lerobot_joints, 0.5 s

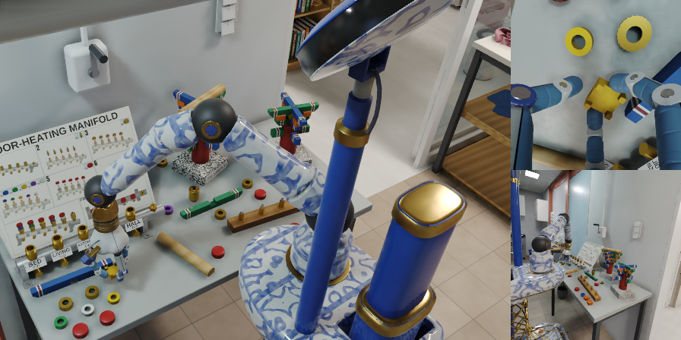R joints -38 49 13 88 -5 49 52, 381 386 786, -14 1 -99, 99 -2 -14, 33, tips 0 -24 145, 22 11 146, -22 11 146. Torso joints 490. Base. Camera -528 791 1964, 56 -52 -64, -62 -78 9
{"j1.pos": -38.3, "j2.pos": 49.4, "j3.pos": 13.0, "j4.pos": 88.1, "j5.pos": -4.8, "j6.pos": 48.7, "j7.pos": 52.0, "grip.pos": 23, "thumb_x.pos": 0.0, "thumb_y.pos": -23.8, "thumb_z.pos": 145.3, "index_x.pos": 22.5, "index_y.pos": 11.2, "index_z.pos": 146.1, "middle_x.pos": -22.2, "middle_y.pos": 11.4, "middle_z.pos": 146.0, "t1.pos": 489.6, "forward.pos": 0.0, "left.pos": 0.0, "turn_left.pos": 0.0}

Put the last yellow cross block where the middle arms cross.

{"j1.pos": -34.7, "j2.pos": 42.0, "j3.pos": 13.5, "j4.pos": 96.4, "j5.pos": -3.9, "j6.pos": 47.9, "j7.pos": 49.9, "grip.pos": 13, "thumb_x.pos": 0.0, "thumb_y.pos": -23.9, "thumb_z.pos": 145.3, "index_x.pos": 18.4, "index_y.pos": 10.4, "index_z.pos": 145.0, "middle_x.pos": -18.2, "middle_y.pos": 10.8, "middle_z.pos": 144.9, "t1.pos": 489.7, "forward.pos": 0.0, "left.pos": 0.0, "turn_left.pos": 0.0}
